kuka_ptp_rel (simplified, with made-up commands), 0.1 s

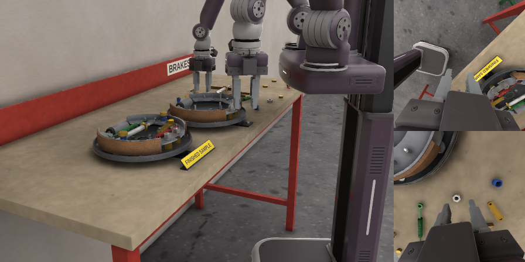R joints 7 25 36 93 1 25 -77, 430 -230 913, 0 0 -100, 94 -34 0, 40. L joints 40 14 12 125 1 29 56, 292 384 1014, 1 0 -100, 99 13 1, 32. Torso joints 752. Base. Camera 345 1343 1269, 7 -94 -32, -100 -6 -2

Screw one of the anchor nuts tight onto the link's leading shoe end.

R: PTP_REL {A1 -0.18, A2 1.29, A3 0.75, A4 -0.49, A5 0.02, A6 -1.51, A7 -0.36}
R: GRIP(36.8)
